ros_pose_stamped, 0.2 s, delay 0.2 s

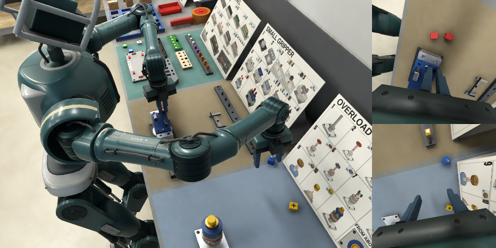R 567 -282 109, 0 -1 -100, 100 0 0, 63. L 309 85 90, 1 0 -100, 99 15 1, 10. Base. Camera 200 -889 938, 14 71 -69, 96 -26 -7
right_pose: {position: {x: 0.5673, y: -0.2816, z: 0.1086}, orientation: {x: 0.707, y: 0.707, z: -0.002, w: 0.003}}
right_gripper: {position: 0.0627}
left_pose: {position: {x: 0.3094, y: 0.0855, z: 0.0905}, orientation: {x: 0.654, y: 0.757, z: 0.002, w: 0.005}}
left_gripper: {position: 0.0101}
base: {forward: 0.0000, left: 0.0000, turn_left: 0.000}

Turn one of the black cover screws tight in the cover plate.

right_pose: {position: {x: 0.5676, y: -0.2822, z: 0.1080}, orientation: {x: 0.707, y: 0.707, z: -0.002, w: 0.003}}
left_pose: {position: {x: 0.3106, y: 0.0824, z: 0.0892}, orientation: {x: 0.645, y: 0.764, z: -0.003, w: 0.005}}
left_gripper: {position: 0.0227}
